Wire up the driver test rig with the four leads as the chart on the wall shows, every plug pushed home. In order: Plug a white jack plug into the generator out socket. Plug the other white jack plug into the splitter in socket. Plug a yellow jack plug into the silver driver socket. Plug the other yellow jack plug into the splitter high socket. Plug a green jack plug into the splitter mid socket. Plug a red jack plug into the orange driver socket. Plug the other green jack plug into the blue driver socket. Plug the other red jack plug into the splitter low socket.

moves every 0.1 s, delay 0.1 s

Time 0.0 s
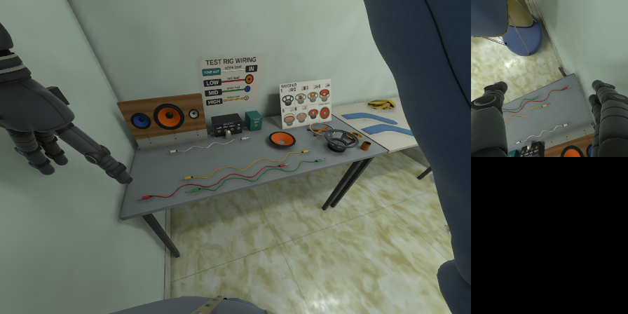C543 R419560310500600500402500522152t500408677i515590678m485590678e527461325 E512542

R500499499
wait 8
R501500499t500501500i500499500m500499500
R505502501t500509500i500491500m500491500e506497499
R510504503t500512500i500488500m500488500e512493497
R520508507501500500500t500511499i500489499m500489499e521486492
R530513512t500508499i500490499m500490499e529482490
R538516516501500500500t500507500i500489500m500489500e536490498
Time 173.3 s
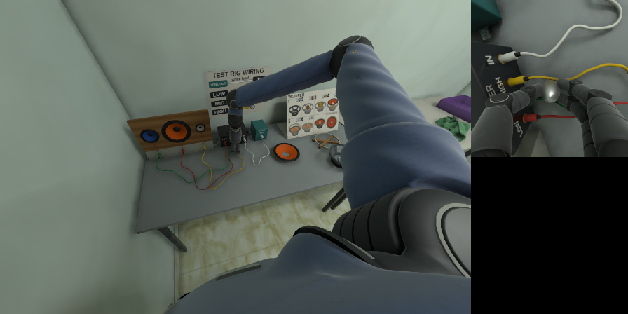C548 R500679434501598518495518402023t500477676i515522678m485523678e589540392 E475548

hold
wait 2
R500499499
R500500499
R500501499
R499501499
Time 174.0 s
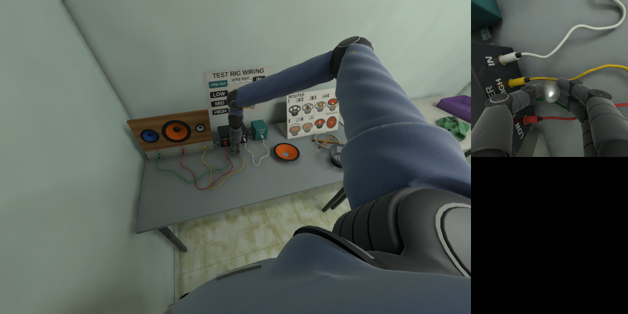C548 R500680434501598518495518402023t500477676i515522678m485523678e589540392 E475548

hold
R499500499
R500501499
R500501498
R500498498
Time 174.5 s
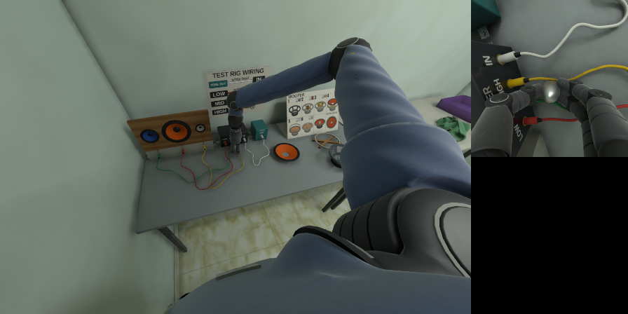C548 R499681434501598518495518402023t500477677i515522678m485523678e588541393 E475548

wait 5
Ri500492498m500494498
Rt500504498i500497499m500498499
Rt500496500i500504500m500503500
Rt500493500i500507500m500506500
Rt500493500i500507500m500506500
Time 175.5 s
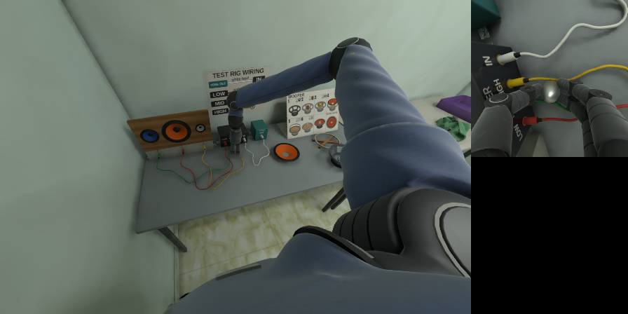C548 R500681434501598518495518402027t500475676i515523678m485525678e588541392 E475548

Ri500507500
Ri500505500m500501500
Ri500504500
hold
Rt500501500i500502501
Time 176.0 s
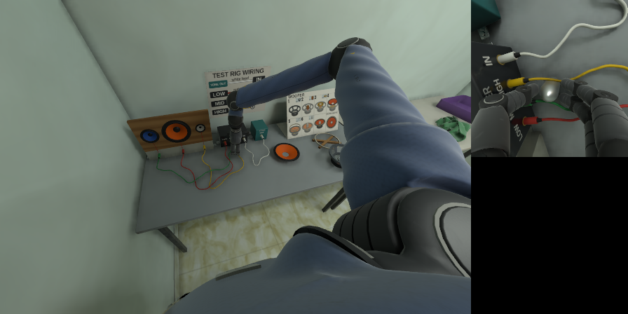C548 R500681434501598518495518402038t500470676i515531678m485529678e588541392 E475548

hold
Ri500501501
hold
Ri500500501
R500497499
R500495499
R499492499
R499489499i500499499
R499486498i500498499
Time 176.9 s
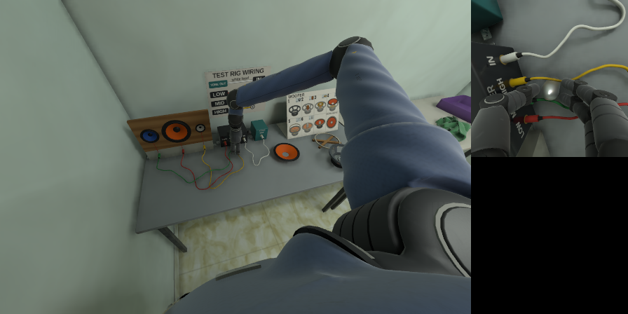C548 R500678434501598518495518402038t500470676i515531679m485529678e589539392 E475548

R500482498
R500478498
R500473498
R499468496500501500500e504486497
R501465492e508482495
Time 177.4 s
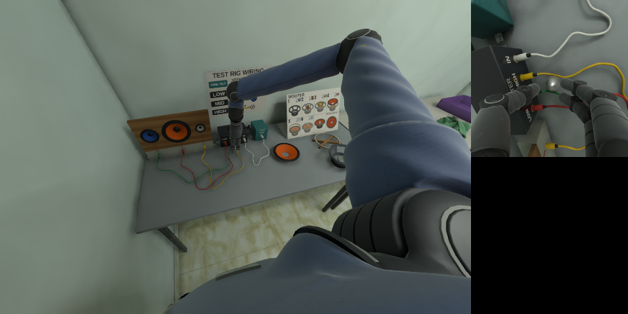C548 R500664433501598519494519402037t500470676i515529678m485529678e592533390 E475548

R502463487e510482494
R504462482e512483493
R504460478e514483492
R505461476e515483491
R505465477499500500500e514485491
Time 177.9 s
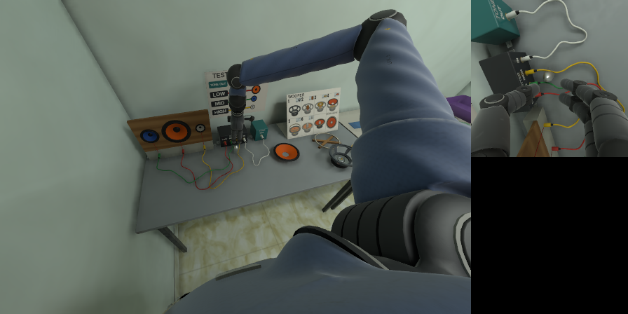C548 R502644423501598519494519402037t500470676i515529678m485529678e599523386 E475548

R503471481
R502480487
R501488492
R500494496
hold
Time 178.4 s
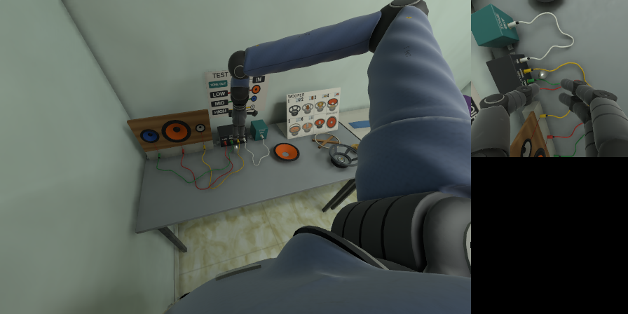C548 R503637419501598518494518402037t500470676i515529678m485529678e603518384 E475548

hold
hold
hold
hold
hold
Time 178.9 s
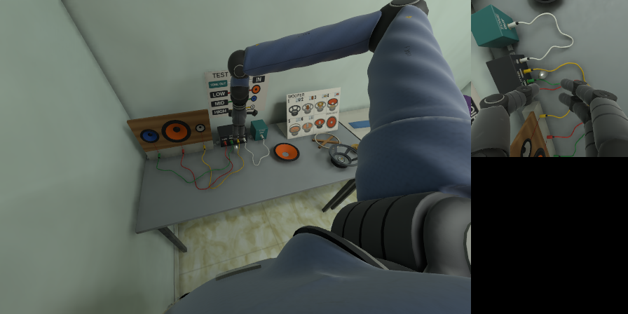C548 R503637419501598518494518402037t500470676i515529678m485529678e603518384 E475548

hold
hold
hold
hold
hold
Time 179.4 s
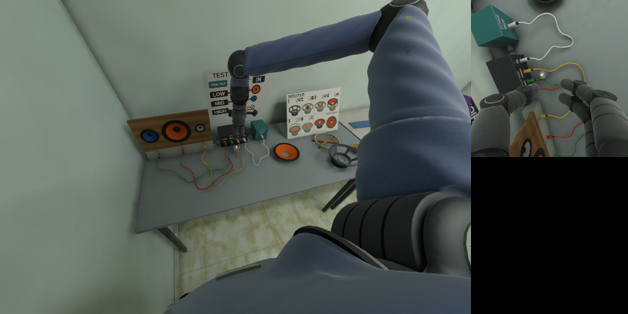C548 R503637419501598518494518402037t500470676i515529678m485529678e603518384 E475548

done
